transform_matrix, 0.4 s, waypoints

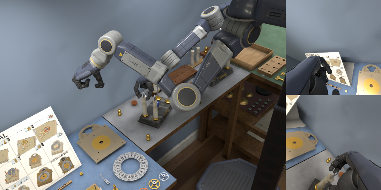R 481 264 986, -2 17 -99, 97 23 2, 28, tips 15 25 124, 24 68 125, 7 68 125, -10 41 65, -22 39 59. L 513 546 1210, 0 0 -100, -87 -49 0, 25, tips 16 -19 107, 16 -74 108, 6 -43 74, -10 -40 66, -21 -39 60. Base. Camera -210 1108 1889, 49 -60 -63, -80 -59 -7
right matrix: -0.226 0.974 -0.018 0.481 0.960 0.225 0.168 0.264 0.168 0.021 -0.986 0.986; gripper: 0.028; thumb: 0.015 0.025 0.124; index: 0.024 0.068 0.125; middle: 0.007 0.068 0.125; ring: -0.010 0.041 0.065; little: -0.022 0.039 0.059
left matrix: 0.494 -0.870 0.003 0.513 -0.870 -0.494 -0.003 0.546 0.004 -0.001 -1.000 1.210; gripper: 0.025; thumb: 0.016 -0.019 0.107; index: 0.016 -0.074 0.108; middle: 0.006 -0.043 0.074; ring: -0.010 -0.040 0.066; little: -0.021 -0.039 0.060
base: 0.000 0.000 0.000

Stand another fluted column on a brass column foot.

right matrix: -0.440 0.898 -0.008 0.498 0.895 0.439 0.083 0.139 0.078 0.030 -0.996 1.042; gripper: 0.029; ring: -0.010 0.040 0.065; little: -0.021 0.039 0.059
left matrix: 0.494 -0.870 0.003 0.513 -0.870 -0.494 -0.003 0.545 0.004 -0.001 -1.000 1.211; thumb: 0.016 -0.018 0.107; ring: -0.010 -0.041 0.066
